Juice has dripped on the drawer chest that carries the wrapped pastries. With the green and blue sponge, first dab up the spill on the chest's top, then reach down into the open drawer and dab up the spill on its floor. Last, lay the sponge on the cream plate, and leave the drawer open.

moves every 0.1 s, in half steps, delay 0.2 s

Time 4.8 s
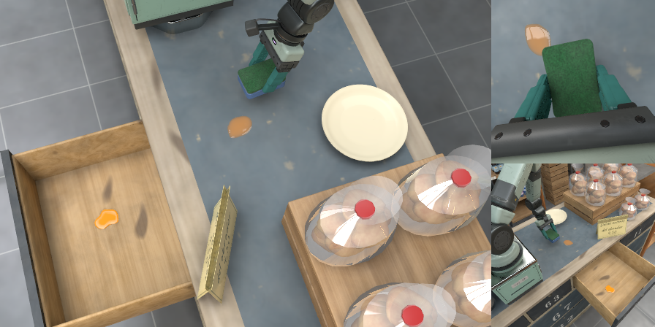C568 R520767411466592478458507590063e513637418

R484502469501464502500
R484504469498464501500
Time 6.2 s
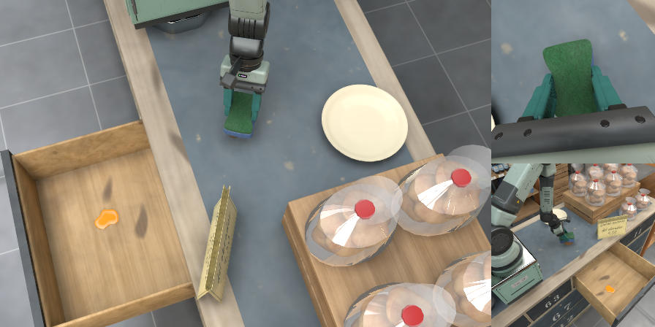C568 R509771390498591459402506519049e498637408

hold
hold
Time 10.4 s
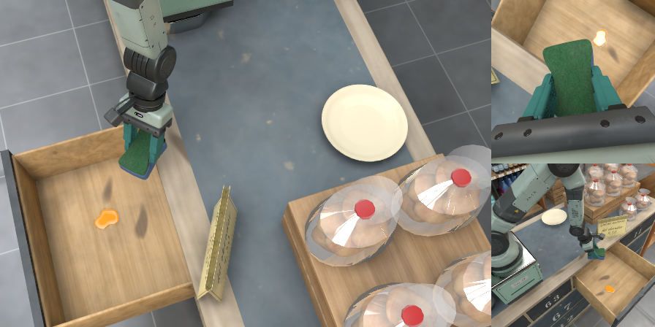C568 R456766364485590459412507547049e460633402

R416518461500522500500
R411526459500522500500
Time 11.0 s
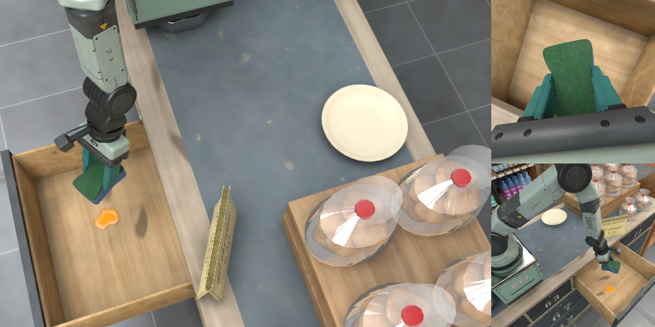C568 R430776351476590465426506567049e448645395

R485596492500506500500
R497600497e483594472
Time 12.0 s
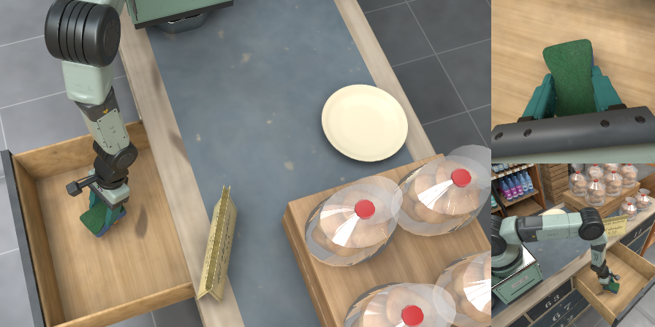C568 R427828349474591467430506571049e441695386

R500508500
hold
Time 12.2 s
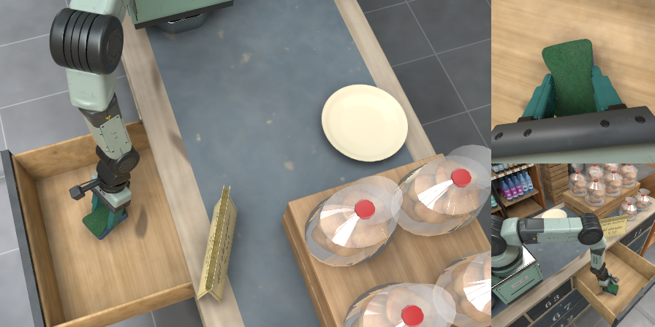C568 R427831349474590466430506571050e441698386

hold
hold
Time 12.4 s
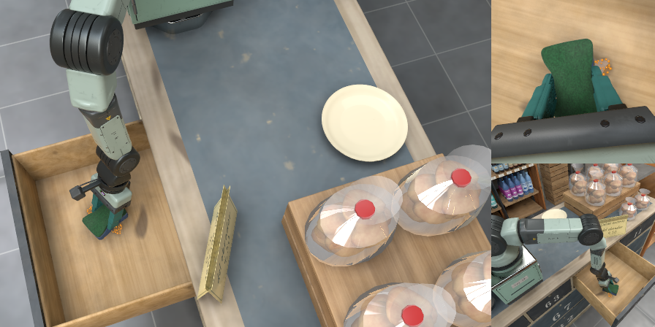C568 R427831349474590466430506571050e441698386

hold
R495484506
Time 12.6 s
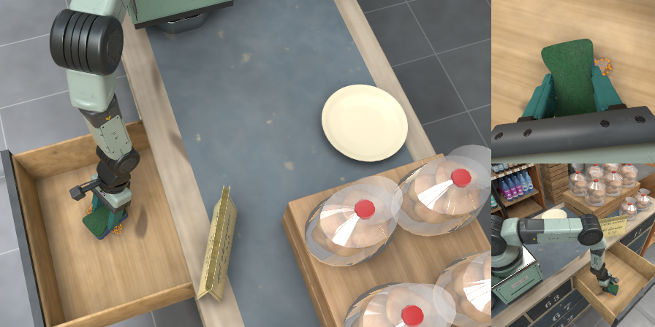C568 R427831349474590466430506571050e441698386

R488470514
R472480530
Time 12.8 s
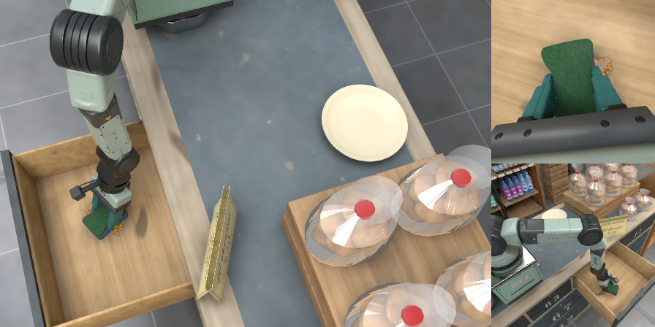C568 R426830350474590466430506571050e440697386

R461500544
R472518530
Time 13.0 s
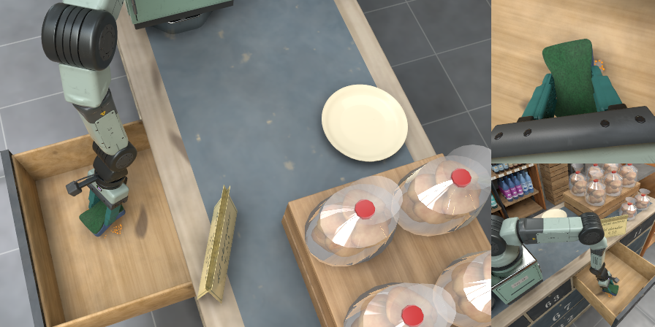C568 R425828351474590466430506571049e439695386

R491528511
R498520501
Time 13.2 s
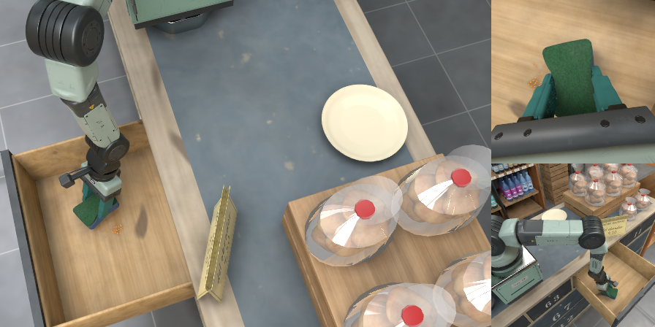C568 R420828356474590466430506571049e433694388

hold
hold
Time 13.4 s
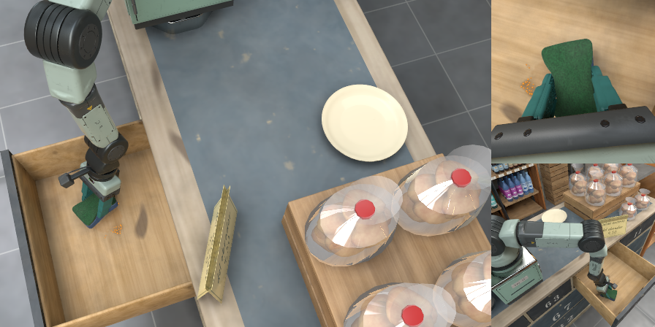C568 R420831356474590466430506571050e431697389

R500500500
R505484494
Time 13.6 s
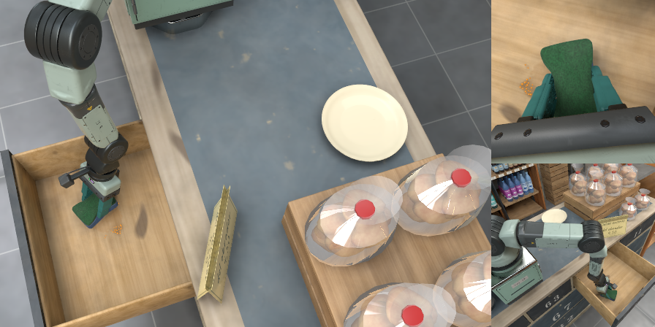C568 R420831356474590466430507571050e431698389

R512468484
R524470463
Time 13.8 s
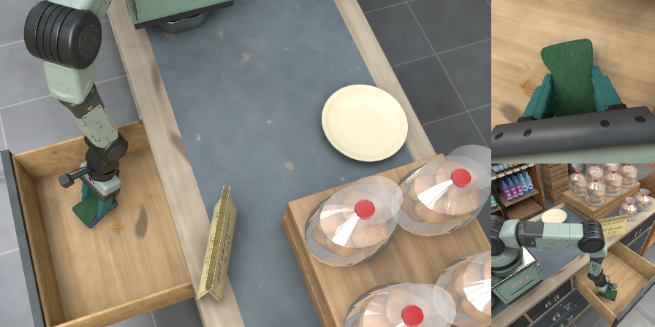C568 R420831356474590466430507571050e431698389

R537482446e572488477
R545500435e591510477
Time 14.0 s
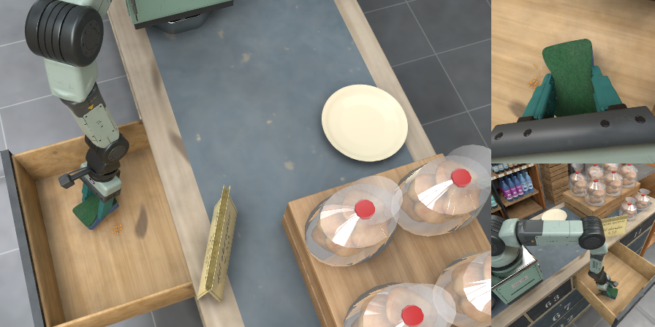C568 R423827352474590466430507571049e435693387

R546516435500502500500e591530484
R530528461e557538495
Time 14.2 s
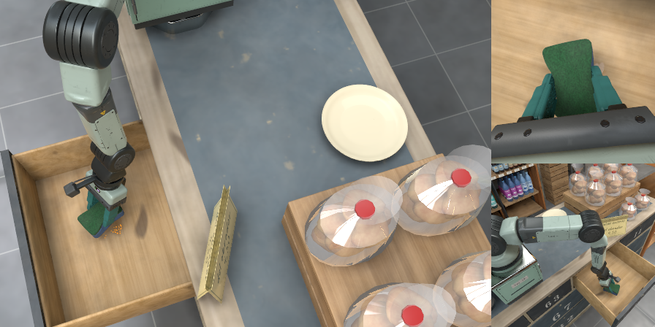C568 R426826347474590466430507571049e440693386

R512530484
R499520498
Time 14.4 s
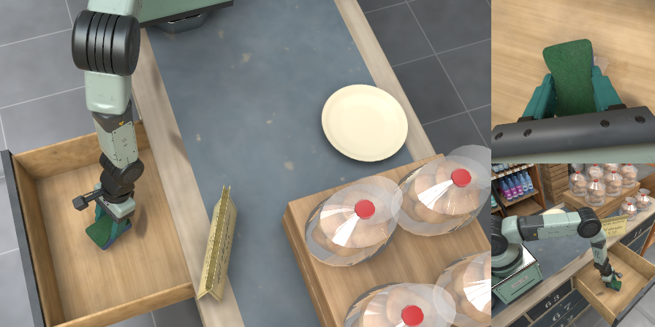C568 R431829340474591466430507571049e452698384

hold
hold
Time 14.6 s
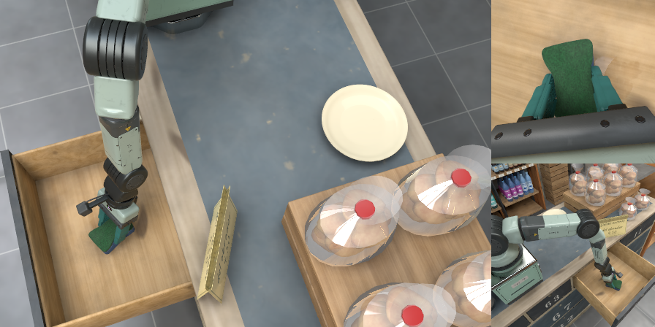C568 R431831340474590466430506571050e453701384

R499478503
R499450503
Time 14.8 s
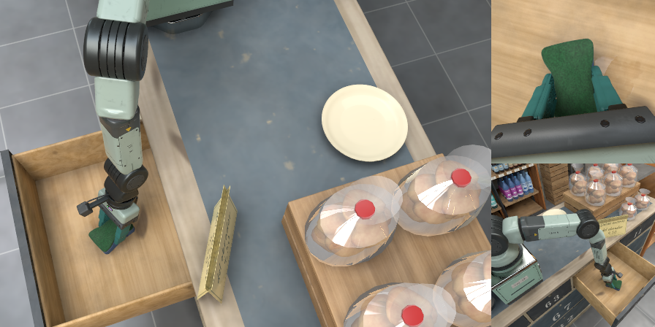C568 R432831340474590466430506571050e453701384

R498422501
R497404499
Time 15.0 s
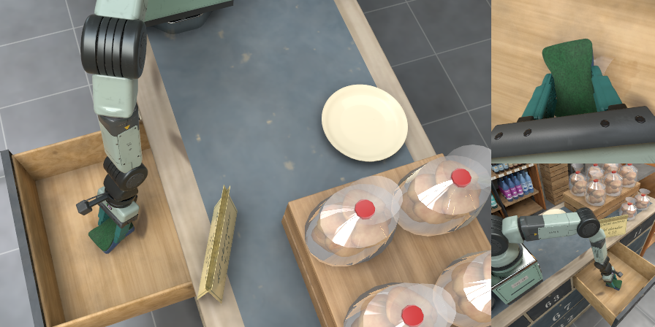C568 R432826340474590466430507571049e452695384

R495396497
R496396499
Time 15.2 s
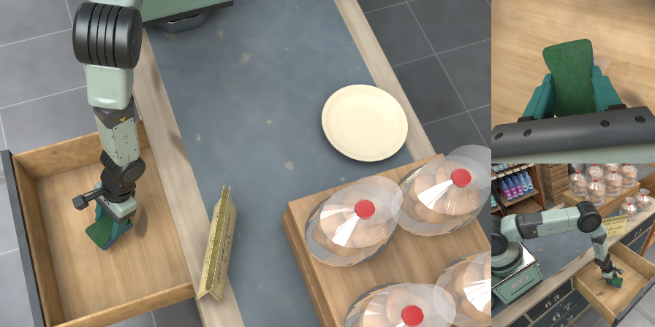C568 R431815340474590466430507571049e451684384

R496392499501500502500
R494394500
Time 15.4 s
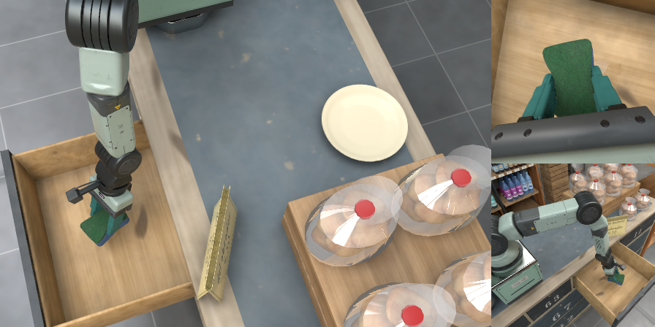C568 R431804340474590466430507571049e452673385

R495392497e531408524
R500394500500498500500e534410529
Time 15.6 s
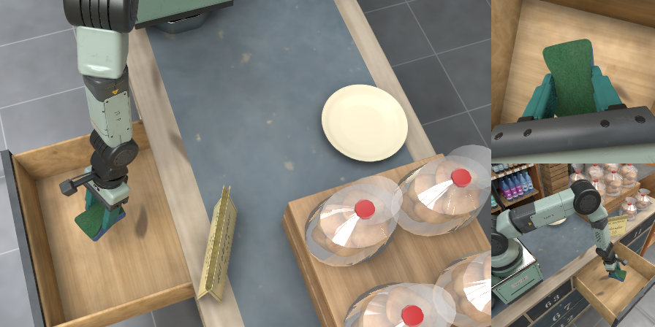C568 R430795340473590466430506571049e453668386

R521402508498490501500e534416535
R544412513498484501500e531418538
